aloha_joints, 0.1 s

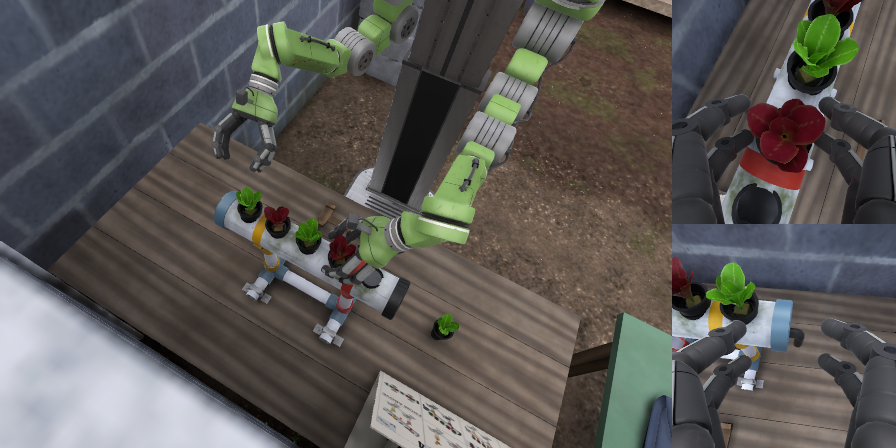R joints 17 -27 97 56 45 -91 99, 628 -283 1138, 78 8 -62, 10 -100 0, 65, tips 19 -40 147, 18 41 147, -18 41 147, -18 -41 147. L joints -4 48 36 30 74 -117 71, 720 6 1116, 20 -59 -78, -95 -31 -1, 60, tips 18 38 147, 18 -38 147, -18 -37 147, -18 37 147. Torso joints 735. Base. Camera 1038 100 1825, -47 -16 -87, -45 89 8
[-0.074, 0.830, 0.636, 0.518, 1.300, -2.045, 1.231, 0.47, 0.018, 0.038, 0.147, 0.018, -0.038, 0.147, -0.018, -0.037, 0.147, -0.018, 0.037, 0.147, 0.291, -0.464, 1.685, 0.973, 0.785, -1.595, 1.721, 0.52, 0.019, -0.040, 0.147, 0.018, 0.041, 0.147, -0.018, 0.041, 0.147, -0.018, -0.041, 0.147, 0.735, 0.000, 0.000, 0.000]

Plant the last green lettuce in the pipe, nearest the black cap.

[-0.075, 0.829, 0.639, 0.518, 1.301, -2.048, 1.234, 0.48, 0.018, 0.038, 0.147, 0.018, -0.038, 0.147, -0.018, -0.037, 0.146, -0.018, 0.038, 0.147, 0.291, -0.464, 1.685, 0.973, 0.785, -1.595, 1.721, 0.52, 0.019, -0.041, 0.147, 0.018, 0.041, 0.147, -0.018, 0.041, 0.147, -0.018, -0.041, 0.147, 0.735, 0.000, 0.000, 0.000]
